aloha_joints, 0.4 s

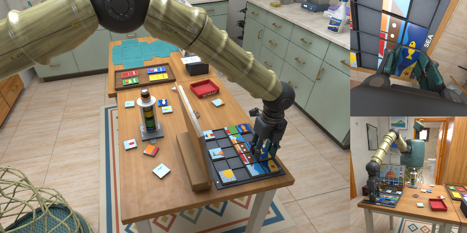R joints 114 29 -17 61 7 -49 86, 812 -713 42, 0 0 -100, 83 -55 0, 45. Torso joints 662. Base. Camera 238 -891 653, 53 57 -63, 70 -71 -6
[1.981, 0.501, -0.299, 1.068, 0.115, -0.862, 1.509, 0.40, 0.662, 0.000, 0.000, 0.000]

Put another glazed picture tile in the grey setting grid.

[1.976, 0.501, -0.297, 1.066, 0.116, -0.859, 1.509, 0.27, 0.662, 0.000, 0.000, 0.000]
